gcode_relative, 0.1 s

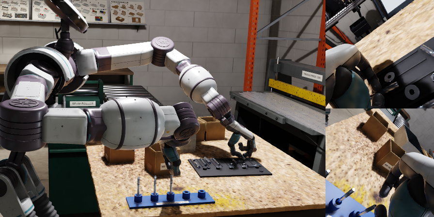R 538 -373 104, 14 13 -98, -24 97 9, 6, tips 24 40 133, 27 77 136, 9 54 93. L 861 100 7, -1 -1 -100, -99 -16 1, 0, tips 24 -44 133, 27 -70 135, 9 -54 91. Base. Camera 482 -1726 615, 1 98 -21, 100 0 4

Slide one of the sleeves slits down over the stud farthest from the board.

T1 G91 G1 X0.0 Y0.0 Z0.0 A0.0 B0.0 C0.0 S6.0
T2 G91 G1 X0.0 Y0.0 Z0.0 A0.0 B0.0 C0.0 S0.2
T2 M100 (middle) 0.0 -0.9 -2.0
